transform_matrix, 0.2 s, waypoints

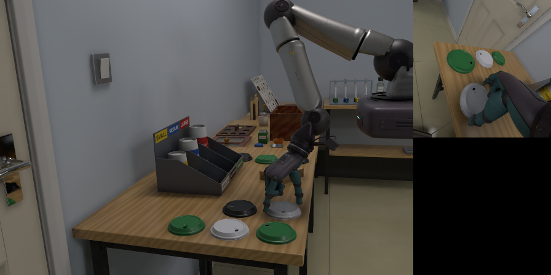R 345 232 24, 0 0 -100, 76 65 0, 60, tips 15 -5 124, 15 98 125, 6 43 74, -10 41 66, -21 39 59. Base. Camera 229 1168 427, 31 -92 -22, -95 -31 -5
matrix: -0.647 0.763 -0.002 0.345 0.763 0.647 0.000 0.232 0.001 -0.001 -1.000 0.024; gripper: 0.060; thumb: 0.015 -0.005 0.124; index: 0.015 0.098 0.125; middle: 0.006 0.043 0.074; ring: -0.010 0.041 0.066; little: -0.021 0.039 0.059
base: 0.000 0.000 0.000

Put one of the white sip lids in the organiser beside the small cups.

matrix: -0.640 0.768 0.000 0.344 0.768 0.640 0.004 0.231 0.003 0.002 -1.000 0.019; thumb: 0.015 -0.004 0.124; middle: 0.006 0.044 0.074; little: -0.021 0.039 0.060
